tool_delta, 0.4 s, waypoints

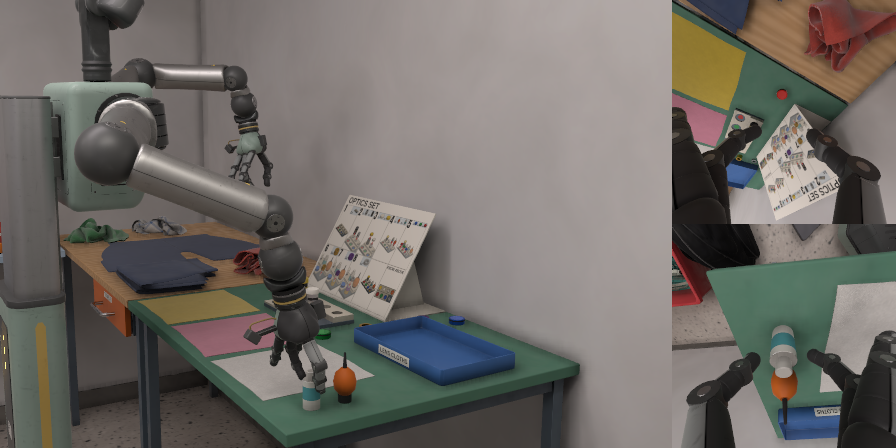R -45 507 1328, 21 97 12, -50 0 87, 54, tips 0 -37 145, 23 100 131, 0 35 147, -23 100 131. L -226 260 2257, 19 97 -12, 57 -1 82, 51, tips 0 35 145, 23 -102 129, 0 -34 147, -23 -102 129. Base. Camera 566, 0 17 99, 100 0 0

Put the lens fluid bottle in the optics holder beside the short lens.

R501500506500499499501t500499500i500503497m500501500r500503497 L500500500500500500501t500501500i500500500m500500500r500500500 B500500500
